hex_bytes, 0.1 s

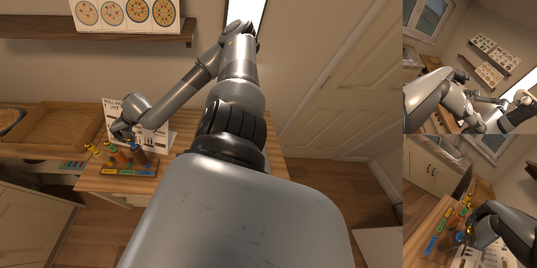R -311 514 345, 0 100 -1, -98 0 20, 22, tips 16 27 124, 25 64 124, 6 67 125, -14 43 56. L -206 0 -314, 55 24 80, 82 1 -57, 96, tips 17 13 122, 29 -106 123, 6 -107 125, -18 -107 121. Base. Head -71 54. Camera 835, 0 81 59, 100 0 0

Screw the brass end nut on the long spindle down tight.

800800800800800800BA77FF7F180180180E80180080E801800800800800800800800800800000800800800800800800800800800800800800800800800800800
